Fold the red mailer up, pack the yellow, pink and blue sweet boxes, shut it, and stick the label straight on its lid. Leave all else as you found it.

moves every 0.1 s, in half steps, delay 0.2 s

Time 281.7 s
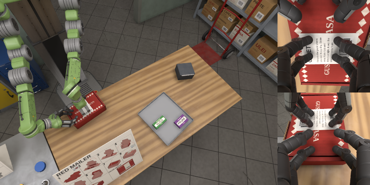C562 R409764344564557552565497424036t518474647i518526647m482525646r482474646e344712382 L421767359501600499436501577037t519525647i518472647m482470647r482525647e410704434

R500522506 L475508532i500502500m500505500e487522530
R498512507m500521503 L488490526504500502500m500505500
R497500505504502505500m500521503e497506508 L503472519i500503499m500505500
R498490504r500500501e495506510 L507474508
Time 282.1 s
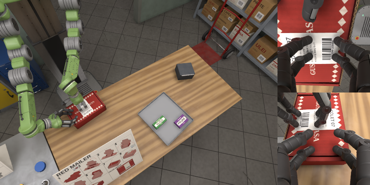C562 R408764344563557552565498424036t518474647i518526647m482526646r482473647e344712382 L416767366501600499436501577037t519525647i518472648m482471647r482525647e407709442

R500482506r500503499e497504508 Li500502499m500501499
R498482507m500496499e498500504
Rm500485498r500503499e500498500 L498496507
R497496505500502500500m500483498
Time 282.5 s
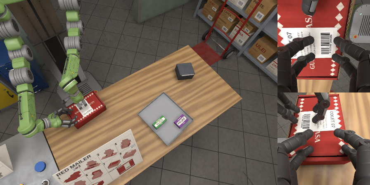C562 R408762344563557552564500423036t518474647i518526647m482545649r482472647e343713384 L417763366500600500436500577034t519525647i518475647m482475647r482525647e407708443

Rm500488498
R500500503
hold
hold
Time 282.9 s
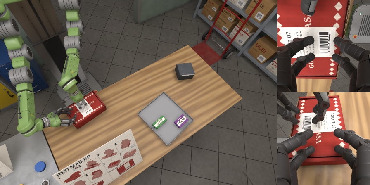C562 R408761345563557552563500423036t518474647i518526647m482528647r482474646e343713385 L417763367500600500436500577034t519525647i518475646m482475646r482525647e407707444

R501500504 L501500504
R501500504 L501500504
hold
hold
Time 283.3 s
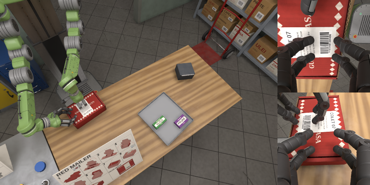C562 R408761345563557552563500423036t518474647i518526647m482526647r482474646e343713385 L417763367500600500436500577034t519525647i518475646m482475646r482525647e407707444

R478470496498500501500t500494500i500506500m500506500r500494500e492496497 L508466509499498498500t500506500i500495500m500495500r500506500
R451440490497500503500t500489500i500511500m500511500r500488500e480492499 L517436517496496498500t500511500i500489500m500489500r500511500e503484503
R427438484495500504500t500489500i500511500m500511500 L537444539490490498500t500512500i500488500m500488500r500512500
R412452482495498507500e469478490 L556470560486484496500
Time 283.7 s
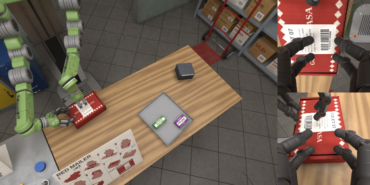C562 R405757343563558551563500423042t518471647i518529647m482529647r482471647e342713385 L419758368501600499436501576039t519528647i518473646m482473646r482527647e407706444

R404452478494498508500 L568480568485480495500
R411458477495500507500e468460485 L572484567483480493500
R443474486498500504500e481472487 L574486566483480493500
R480492496500498503500 L572488567485480495500
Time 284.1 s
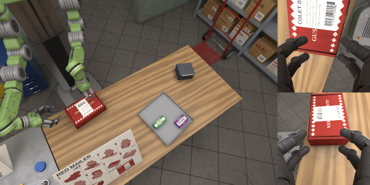C562 R386746338560563549563499423060t518462647i518538647m482538647r482463646e335708384 L431751379504599489427511568059t519538647i518463646m482463646r482537647e410710456

R498498501 L572486567485478495500
L572486567485478495500
L571486568483480493500
L564486564486482493500
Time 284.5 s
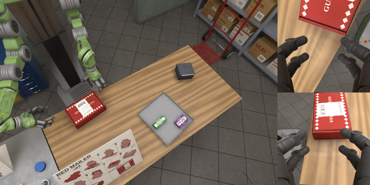C562 R381744337559564549564500423060t518462647i518538647m482538647r482462646e332704383 L446748393511597477418522553059t519538647i518462646m482462646r482537647e411716472

L538492541493488495500
L513496515
Le511542482
Le511542482
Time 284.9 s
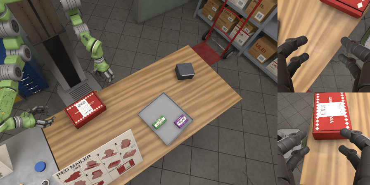C562 R381744337559564549564500423060t518462647i518538647m482538647r482462646e332704383 L457746403517594470414529542059t519538647i518462646m482462646r482537647e411719482

Le511544482
L498500504
R500496506 Le510544484
hold
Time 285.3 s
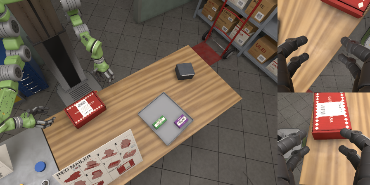C562 R381745337559564549564500423060t518462647i518538647m482538647r482462646e332704383 L458746403517594471414529542059t519538647i518462646m482462646r482537647e411719482

Le511544482
R500498503 Le511544482
hold
hold
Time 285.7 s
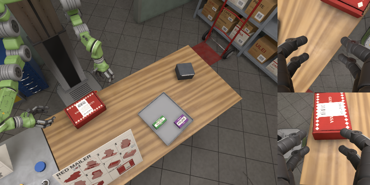C562 R381744337559564549564500423060t518462647i518538647m482538647r482462646e332704383 L457746403517594471414529542059t519538647i518462646m482462646r482537647e411719482

hold
hold
hold
hold
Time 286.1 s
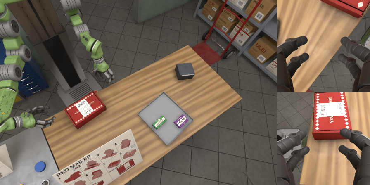C562 R381744337559564549564500423060t518462647i518538647m482538647r482462646e332704383 L457746403517594471414529542059t519538647i518462646m482462646r482537647e411719482

hold
hold
hold
hold
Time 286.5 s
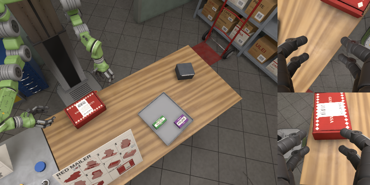C562 R381744337559564549564500423060t518462647i518538647m482538647r482462646e332704383 L457746403517594471414529542059t519538647i518462646m482462646r482537647e411719482

done
